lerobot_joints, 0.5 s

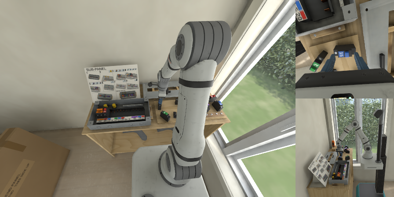R joints 0 21 122 0 38 100, 492 0 102, 0 0 -100, 99 -17 0, 55. Torso joints 545. Base. Head -5 49. Camera 1 143 694, 65 -6 -76, -9 -100 0
{"j1.pos": 0.0, "j2.pos": 20.8, "j3.pos": 121.6, "j4.pos": 0.1, "j5.pos": 37.8, "j6.pos": 99.5, "grip.pos": 50, "t1.pos": 545.5, "forward.pos": 0.0, "left.pos": 0.0, "turn_left.pos": 0.0, "pan.pos": -4.9, "tilt.pos": 49.0}

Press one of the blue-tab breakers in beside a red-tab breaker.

{"j1.pos": 0.0, "j2.pos": 23.6, "j3.pos": 122.4, "j4.pos": 0.1, "j5.pos": 34.2, "j6.pos": 99.5, "grip.pos": 50, "t1.pos": 545.5, "forward.pos": 0.0, "left.pos": 0.0, "turn_left.pos": 0.0, "pan.pos": -4.9, "tilt.pos": 49.0}
